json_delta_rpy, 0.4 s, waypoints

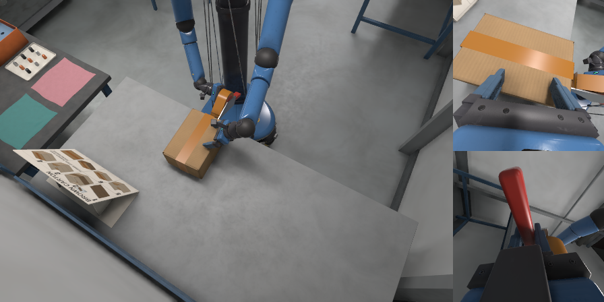R 293 -20 -8, 61 78 9, -45 26 85, 26. L 576 -115 133, -26 -67 -70, -93 36 0, 94. Base. Camera 1181 3 1239, -43 -4 -90, 1 100 -5

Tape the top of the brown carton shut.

{"right": {"position": {"x": 3.2, "y": -0.6, "z": -10.6}, "rotation": {"roll": 0.0, "pitch": -0.6, "yaw": -0.1}, "grip": 0.00}, "left": {"position": {"x": 0.1, "y": -0.2, "z": -3.2}, "rotation": {"roll": 0.2, "pitch": -0.1, "yaw": 0.2}}, "base": {"forward": -0.1, "left": 0.0, "turn_left": 0.0}}
